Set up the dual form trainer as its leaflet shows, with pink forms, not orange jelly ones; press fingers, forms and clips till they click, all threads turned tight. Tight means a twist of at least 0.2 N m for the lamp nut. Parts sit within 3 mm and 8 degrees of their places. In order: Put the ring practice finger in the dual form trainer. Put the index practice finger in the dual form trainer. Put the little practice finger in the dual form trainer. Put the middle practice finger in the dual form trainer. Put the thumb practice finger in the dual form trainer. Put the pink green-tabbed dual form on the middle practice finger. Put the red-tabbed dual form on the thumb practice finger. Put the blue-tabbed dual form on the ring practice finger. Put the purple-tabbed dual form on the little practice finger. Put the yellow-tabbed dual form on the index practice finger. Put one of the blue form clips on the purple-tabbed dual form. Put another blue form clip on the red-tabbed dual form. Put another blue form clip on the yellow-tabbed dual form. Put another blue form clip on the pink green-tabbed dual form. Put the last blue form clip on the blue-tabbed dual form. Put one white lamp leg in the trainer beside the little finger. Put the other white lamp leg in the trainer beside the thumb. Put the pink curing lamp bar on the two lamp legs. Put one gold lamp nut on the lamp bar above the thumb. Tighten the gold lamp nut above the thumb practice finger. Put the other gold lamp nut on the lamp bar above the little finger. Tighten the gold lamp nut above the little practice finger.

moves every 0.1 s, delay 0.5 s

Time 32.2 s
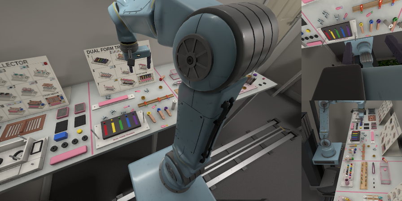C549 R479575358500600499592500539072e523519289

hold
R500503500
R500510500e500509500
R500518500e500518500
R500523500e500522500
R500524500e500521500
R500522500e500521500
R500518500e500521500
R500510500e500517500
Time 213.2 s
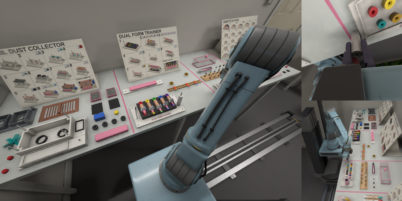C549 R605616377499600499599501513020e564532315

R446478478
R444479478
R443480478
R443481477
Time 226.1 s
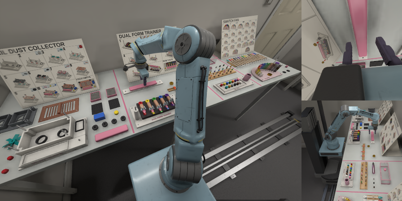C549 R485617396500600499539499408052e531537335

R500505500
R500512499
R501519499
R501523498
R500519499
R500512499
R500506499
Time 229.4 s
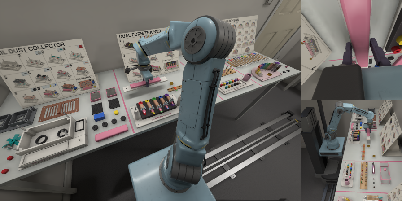C549 R491610382500600500539500408039e534529323

R518490459
R515497467
R510504480
R504507491
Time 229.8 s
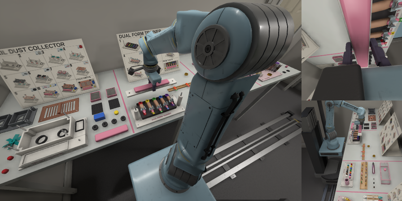C549 R500598361500600500539500408039e531519294

R502505497
hold
R500500500
hold
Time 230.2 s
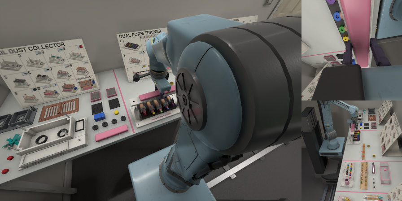C549 R508595345499600500538500408039e520519269

hold
hold
hold
R500503500501500500500
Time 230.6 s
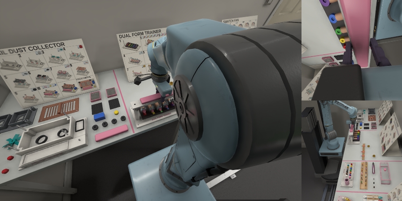C549 R508597343500600499538499408039e519519267

R500506500
R500506500
R500505500
R500504500
R500503500
R500502500
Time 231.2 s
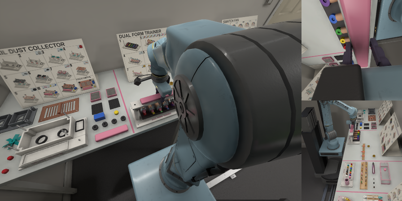C549 R508598343500600500539500408039e519519267

hold
hold
R500503500
R500506500
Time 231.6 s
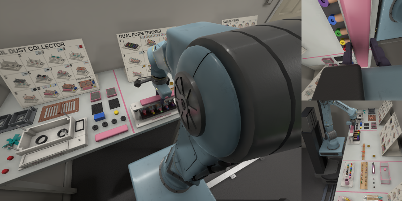C549 R508600343499600500538500408039e519519268

R500508500
R500508500
R500507500
R500505500
hold
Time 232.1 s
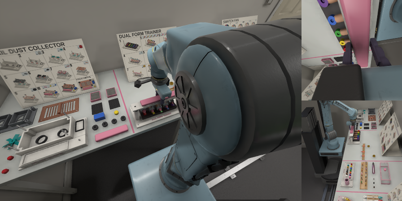C549 R508601343500600500539500408039e520519268

hold
R500502500
hold
R501501500
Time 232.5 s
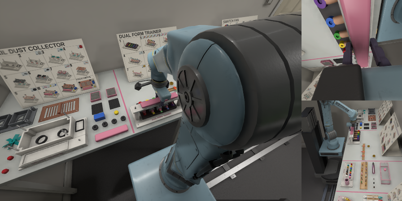C549 R508604343500600500538500408039e520518270

R501501501
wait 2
R499500501
R498500500
hold
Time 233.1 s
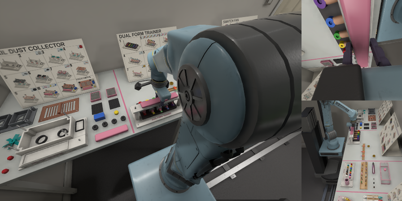C549 R508604343500600500538500408039e521518270

hold
R500500499
hold
hold
R501500500
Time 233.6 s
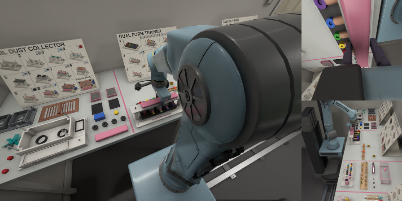C549 R508605343500600500539500408039e521518270

R501500501
hold
R500501501
R499502500
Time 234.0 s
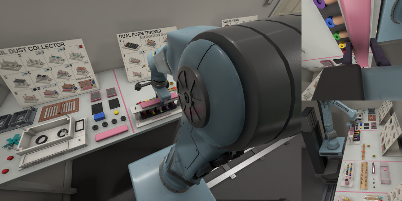C549 R508605343500600500539500408039e520518270

hold
hold
hold
R500501500501500500511
